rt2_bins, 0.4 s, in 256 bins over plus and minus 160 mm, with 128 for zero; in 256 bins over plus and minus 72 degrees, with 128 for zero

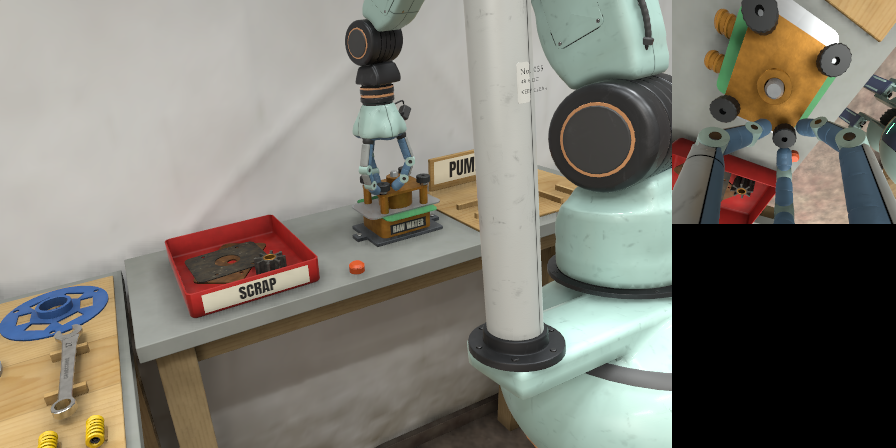R 386 87 110, -1 0 -100, -100 3 1, 32, tips 0 -24 146, 21 12 146, -21 12 146. Base. Camera -411 515 408, 86 -35 -38, -41 -91 -9

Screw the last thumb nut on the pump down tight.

0 128 128 128 128 128 107 219 128 133 128 123 126 128 132 125 128 128 128 128
